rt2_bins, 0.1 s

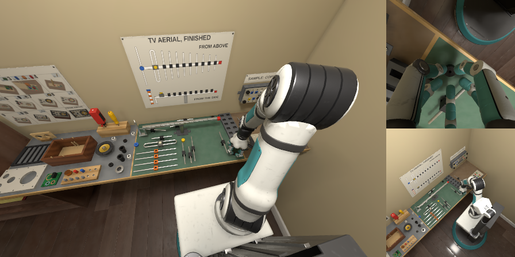R 366 -183 44, -1 0 -100, 37 93 0, 32, tips 0 -24 146, 22 -7 146, 14 19 147, -14 19 147, -23 -7 146. Base. Camera 16 168 758, 63 -15 -77, -23 -97 0

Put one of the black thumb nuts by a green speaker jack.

0 128 127 122 129 126 128 204 128 128 128 128 128 128 128 128 128 128 128 128 128 128 128 128 128 128
